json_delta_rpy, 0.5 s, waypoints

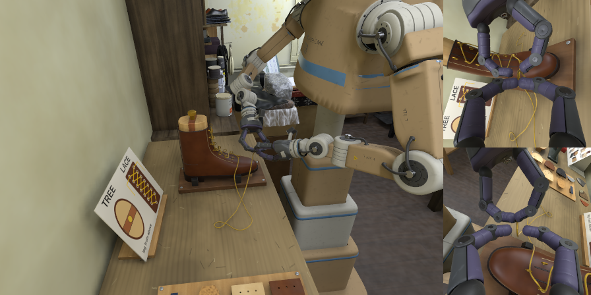R 284 50 143, -3 80 -60, 91 27 31, 15, tips 0 -16 130, 0 16 131. L 282 59 145, 68 -60 -42, -64 -19 -75, 0, tips 0 9 130, 0 -5 131. Base. Camera 447 828 642, -4 -86 -51, -100 8 -5

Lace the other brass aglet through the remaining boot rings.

{"right": {"position": {"x": 0.1, "y": 0.2, "z": 0.2}, "grip": 0.00, "thumb": {"thumb_x": 0.0, "thumb_y": 8.4, "thumb_z": 0.0}, "index": {"index_x": 0.0, "index_y": -11.0, "index_z": 0.1}}, "left": {"thumb": {"thumb_x": 0.0, "thumb_y": -3.1, "thumb_z": -2.0}, "index": {"index_x": 0.0, "index_y": 6.0, "index_z": -4.0}}, "base": {"forward": 0.0, "left": -0.1, "turn_left": 0.0}}
